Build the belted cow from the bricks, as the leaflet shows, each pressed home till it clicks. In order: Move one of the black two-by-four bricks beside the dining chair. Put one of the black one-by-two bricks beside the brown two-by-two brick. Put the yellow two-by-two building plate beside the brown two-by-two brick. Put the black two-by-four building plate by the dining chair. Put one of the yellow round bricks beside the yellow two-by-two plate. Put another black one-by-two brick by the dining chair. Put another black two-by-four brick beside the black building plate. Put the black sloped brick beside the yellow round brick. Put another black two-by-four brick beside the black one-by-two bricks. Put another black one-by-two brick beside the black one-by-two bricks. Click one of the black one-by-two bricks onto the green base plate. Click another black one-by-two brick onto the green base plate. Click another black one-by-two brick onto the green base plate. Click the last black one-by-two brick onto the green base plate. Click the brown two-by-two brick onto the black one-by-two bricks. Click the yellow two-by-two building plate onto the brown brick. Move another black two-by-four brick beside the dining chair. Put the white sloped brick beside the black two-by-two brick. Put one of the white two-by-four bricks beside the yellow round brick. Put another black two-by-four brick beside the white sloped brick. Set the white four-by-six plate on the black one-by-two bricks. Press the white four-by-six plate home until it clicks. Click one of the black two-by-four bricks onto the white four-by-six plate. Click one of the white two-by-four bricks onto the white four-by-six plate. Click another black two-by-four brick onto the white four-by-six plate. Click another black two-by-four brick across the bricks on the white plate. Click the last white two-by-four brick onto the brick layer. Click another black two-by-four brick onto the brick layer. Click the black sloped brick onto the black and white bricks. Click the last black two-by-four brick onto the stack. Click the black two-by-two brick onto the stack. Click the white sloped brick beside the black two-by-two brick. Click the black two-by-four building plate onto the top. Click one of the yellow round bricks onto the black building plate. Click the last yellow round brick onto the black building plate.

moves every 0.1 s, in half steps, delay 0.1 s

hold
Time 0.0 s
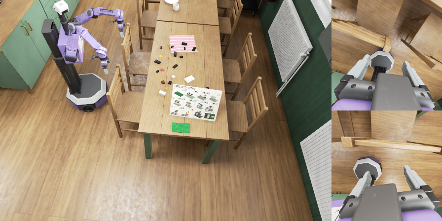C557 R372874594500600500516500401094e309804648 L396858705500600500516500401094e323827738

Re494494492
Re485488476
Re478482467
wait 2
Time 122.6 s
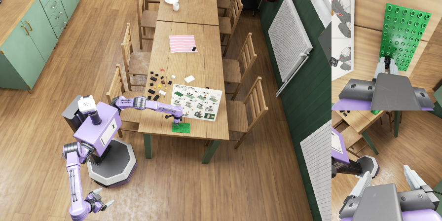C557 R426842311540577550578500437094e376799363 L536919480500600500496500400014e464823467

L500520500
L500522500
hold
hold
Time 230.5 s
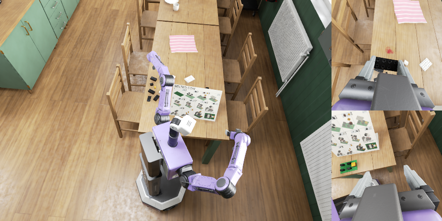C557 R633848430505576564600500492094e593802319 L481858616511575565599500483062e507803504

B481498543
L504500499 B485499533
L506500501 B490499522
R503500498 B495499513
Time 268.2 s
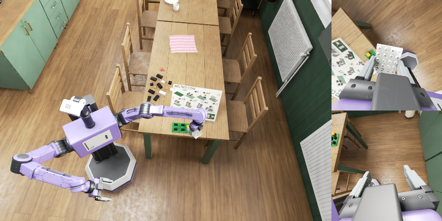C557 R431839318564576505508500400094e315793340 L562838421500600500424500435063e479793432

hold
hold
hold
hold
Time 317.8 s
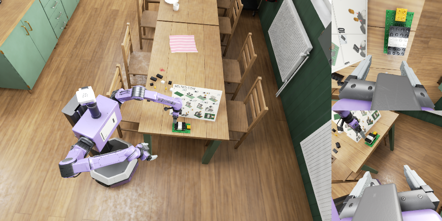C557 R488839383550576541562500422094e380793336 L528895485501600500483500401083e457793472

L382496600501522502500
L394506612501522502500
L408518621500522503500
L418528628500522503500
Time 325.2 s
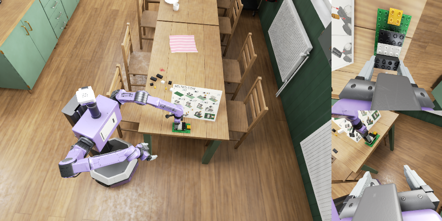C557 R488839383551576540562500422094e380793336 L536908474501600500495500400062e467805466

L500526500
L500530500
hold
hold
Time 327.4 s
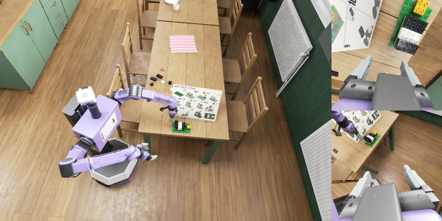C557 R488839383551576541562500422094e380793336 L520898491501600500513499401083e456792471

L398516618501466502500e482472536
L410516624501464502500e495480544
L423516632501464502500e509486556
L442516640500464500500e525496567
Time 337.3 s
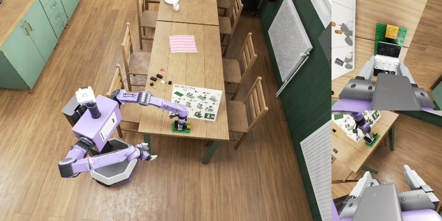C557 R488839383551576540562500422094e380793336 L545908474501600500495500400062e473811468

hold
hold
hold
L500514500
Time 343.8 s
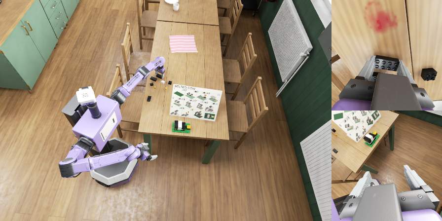C557 R488839383551576540562500422094e380793336 L496921622500600500586500450062e462834552

L504434452500508500500
L506436414500516500500
L505452379500520500500e534390402
L503468360498524501500
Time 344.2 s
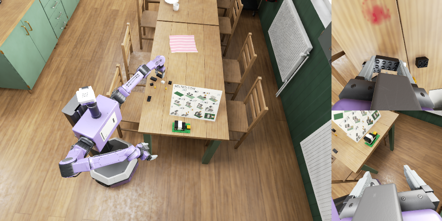C557 R488839383551576540562500422094e380793336 L497911612501600501583499444062e466819543

L503478353500526503500
L505484349498526501500
L507486348498528501500
L505486346498528501500
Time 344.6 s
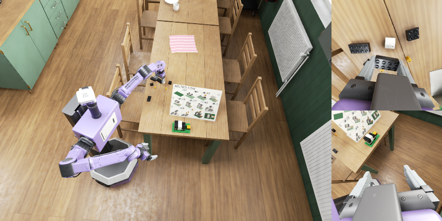C557 R488839383551576540562500422094e380793336 L497908590501600501575500434062e469806526

L505486346498528501500
L505488346498526501500e488446397
L505488346498526501500
L505488346498526501500
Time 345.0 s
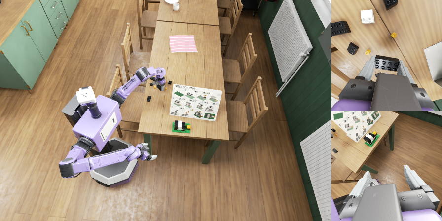C557 R488839383551576540562500422094e380793336 L498906569501600501566500425062e467798514

L507488345498528501500
L507486345498528501500
L508486347498528501500
L509488348498528501500e461476404
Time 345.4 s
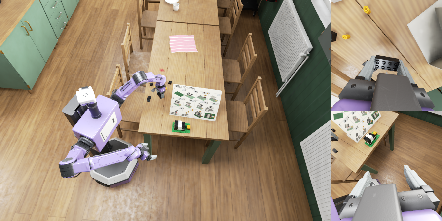C557 R488839383551576540562500422094e380793336 L499903543501600501553500415062e461790495

L515488349498528501500
L525488349498528501500
L541486355498528501500
L558486360498530501500
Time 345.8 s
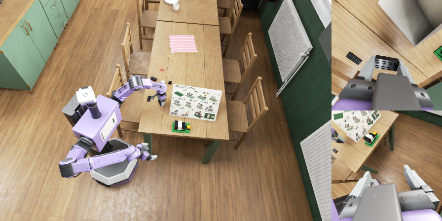C557 R488839383551576540562500422094e380793336 L502902523500600501542501409062e457788484

L575486370498530501500
L588486377498530501500e509524451
L602486386497530500500e523530461
L611486395497530500500
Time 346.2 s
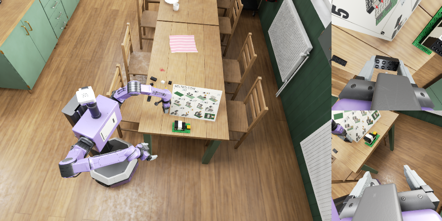C557 R488839383551576540562500422094e380793336 L513899503500600501527501404062e455790475

L619486402499528498500
L622486409499528498500
L626488414499526498500
L626488419499526498500
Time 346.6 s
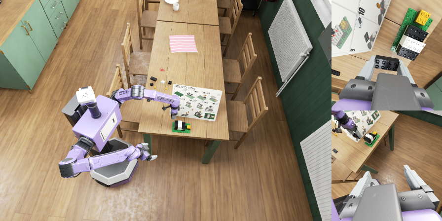C557 R488839383551576540562500422094e380793336 L531897488500600501512501401062e461796470

L620492423499524498500e565572504
L607500433499522498500
L580522450499516498500
L551538467499512498500
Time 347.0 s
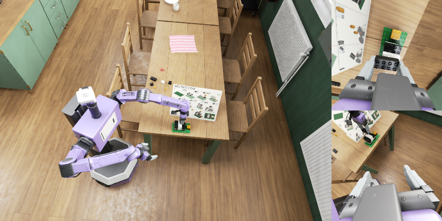C557 R488840383551576540562500422094e380793336 L549896477500600500499500400062e471806471

L525538484
hold
L503510498500500500500
L502502499
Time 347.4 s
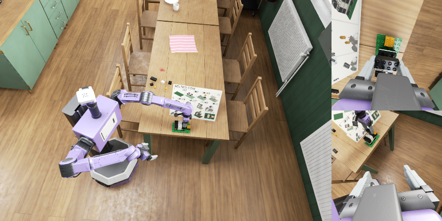C557 R488839383551576540562500422094e380793336 L553901474500600500495500400062e476813471

hold
hold
L498512501
L498524501
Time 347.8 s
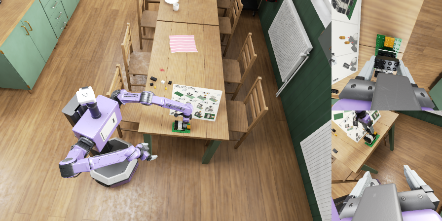C557 R488839383551576540562500422094e380793336 L553901474500600500496500400062e476814472

L496534501
L497536500
L497528500
L499518498
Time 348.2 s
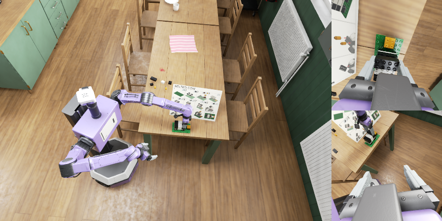C557 R488839383551576540562500422094e380793336 L553906474500600500496500400062e477815471

hold
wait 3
L500506500
L500512500
L500518500
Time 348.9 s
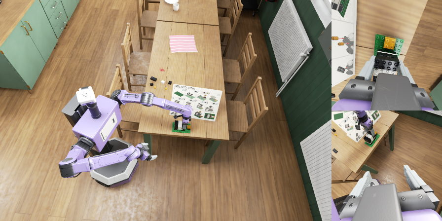C557 R488839383551576540562500422094e380793336 L553907473500600500496500400062e477816471

L500522500
L500528500
L500532500
hold
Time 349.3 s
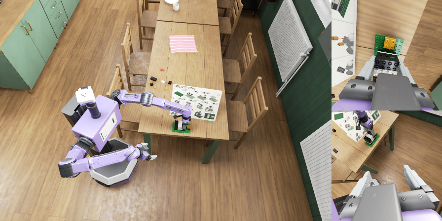C557 R487839383551576540562500422094e380793336 L553908473501600500496500400062e478817471

hold
hold
L500514500
L500504500
L500502500
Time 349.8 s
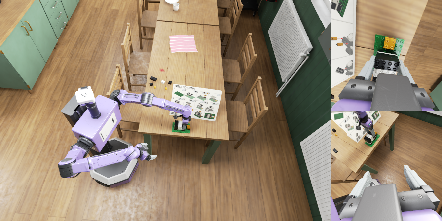C557 R487839383551576541562500422094e380794336 L553908473501600500496500400062e477817471

L500500500500498500510
L500500500500498500509
L500500500
hold
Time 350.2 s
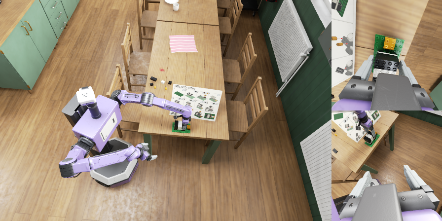C557 R488839383551576540562500422094e380794336 L553908473501600500496500400072e477816471

L500494500
L498470501
L492442506500502500500
L463430525500512500500e462438499
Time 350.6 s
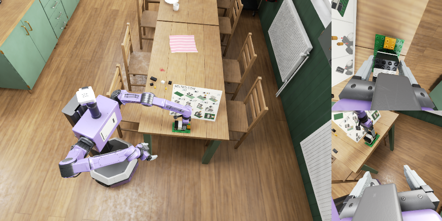C557 R488839383551576540562500422094e380793336 L553907473500600500496500400071e477816471

L429434545500520500500e443416500
L396454565500528500500e431406504
L378474578500532500480e427408512
L369490582500536503500e427416522
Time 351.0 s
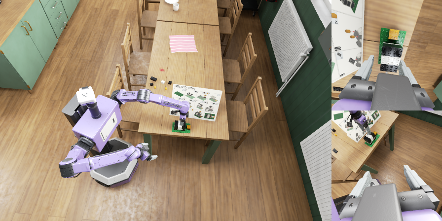C557 R488839383550576541562500422094e380793336 L545898479501600500488500401071e470805471

L366496587501538502500e429424528
L367500589501538502500e431432539
L370500594501538502500e436438545
L376504602501538502500e445446556
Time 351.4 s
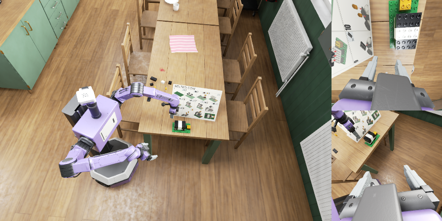C557 R488839383550576541562500422094e380793336 L523896494501600500467500406051e456790477

L385508610500540503500e455456566
L397512619500540503500
L407516626500540503500
L417518634501540502500
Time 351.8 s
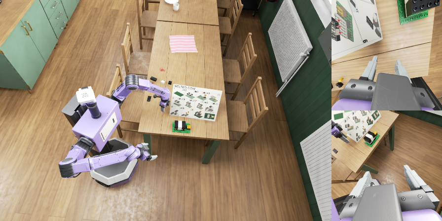C557 R488839383551576541562500422094e380793336 L507897508501600500451500413051e450784485

L427520639501538502500
L435522643501538502500e495500591
L440524647501538502500e510510577
L447526649503538500500e523518565
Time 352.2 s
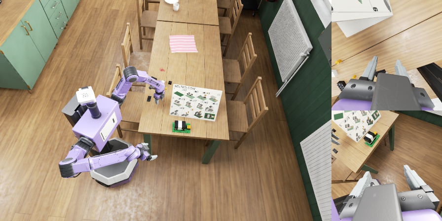C557 R488839383551576541562500422094e380794336 L495900532500600499432499427051e448782503

L451526651503538500500e534526559
L453526652503536500500e540532560
L455524653503536500500e537538567
L453524655503536500500e532542573
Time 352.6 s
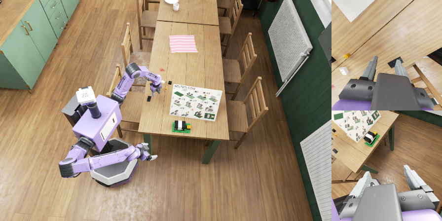C557 R488839383551576541562500422094e380793336 L488903552500600499420499440051e451785511

L453524655502538499500e527548580
L453524655502538499500e522554583
L455526651503536500500e522558583
L461528631503530500500e516556578
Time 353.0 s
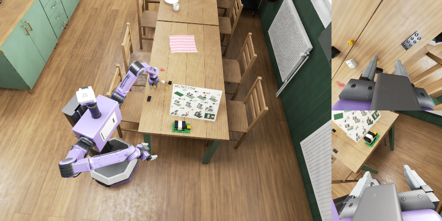C557 R488839383551576541562500422094e380793336 L482907575500600499410500457051e456792523

L469530605503524500500e509550568
L479524568503516500500
hold
hold
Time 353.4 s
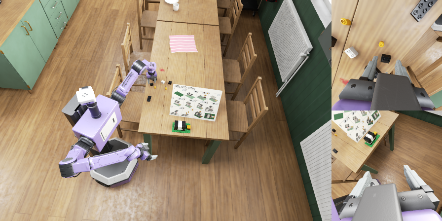C557 R488839383551576540562500422094e380793336 L476911593500600499405500470051e458800534

hold
hold
hold
L501514502
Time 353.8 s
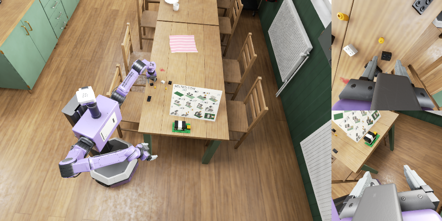C557 R488839383551576540562500422094e380793336 L476912594500600500404500471051e458801535

L503526500500502500495
L503536500
L502538499
L501538502500500500500
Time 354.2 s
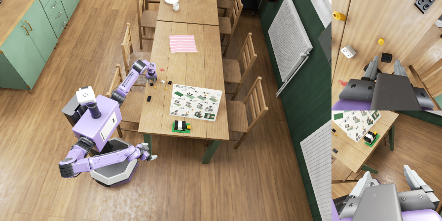C557 R488839383551576540562500422094e380793336 L476916594500600500404500472046e458803537

L500536500
L500526500
hold
hold
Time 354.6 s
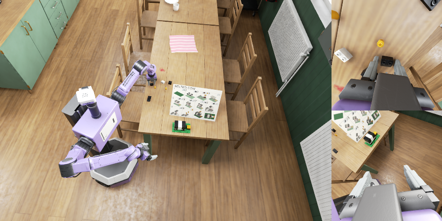C557 R488839383551576540562500422094e380793336 L476921595500600500404500472046e459805539

hold
L500500500500500500460
L500500500500500500460
L500500500500500500462
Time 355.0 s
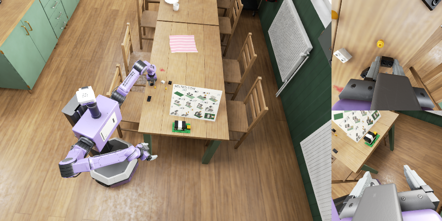C557 R488839383551576540562500422094e380793336 L476921595500600500404500472031e459806539

hold
L499496498
L500472497
L503444488500496500500
L512428456500488500500
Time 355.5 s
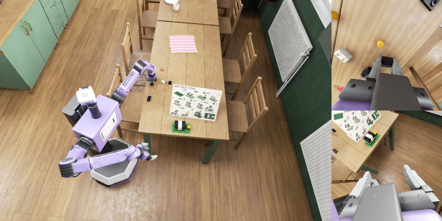C557 R488839383551576540562500422094e380793336 L476918594500600500404500472030e458804537

L520428420500478500500
L527442385500470500500e511442394
L531454367498466501500e513450383
L534464358498464501500e512458379
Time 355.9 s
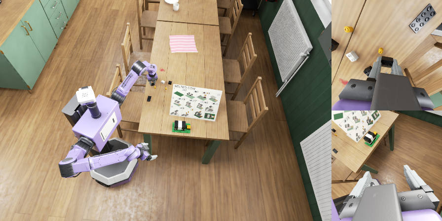C557 R488839383551576540562500422094e380793336 L479909583500600501408501461030e458796528

L534468355498462501500e505464376
L534470355497462500500e500468376
L534470355497462500500e491474374
L536470354497462500500
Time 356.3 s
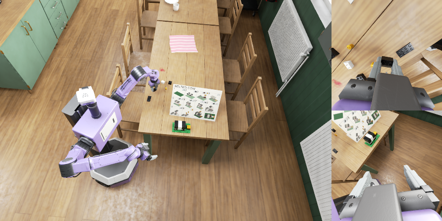C557 R488839383551576540562500422094e380793336 L485903558500600500419501442030e459789504

L539472354498462501500
L541474355498462501500
L547476358498460501500
L556478361498460501500e475510389
